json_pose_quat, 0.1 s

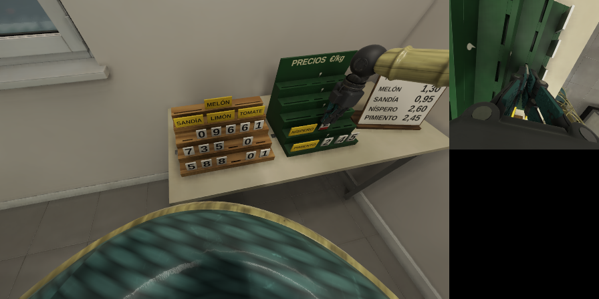R 739 -229 133, -1 0 -100, -87 -50 1, 4. Base. Head 18 53. Camera 121 22 602, 57 19 -80, 31 -95 0
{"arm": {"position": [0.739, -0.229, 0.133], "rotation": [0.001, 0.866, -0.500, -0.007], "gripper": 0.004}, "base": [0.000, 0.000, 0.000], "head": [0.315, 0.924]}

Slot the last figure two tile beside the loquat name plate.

{"arm": {"position": [0.739, -0.229, 0.127], "rotation": [0.004, 0.866, -0.499, -0.004], "gripper": 0.000}, "head": [0.316, 0.923]}
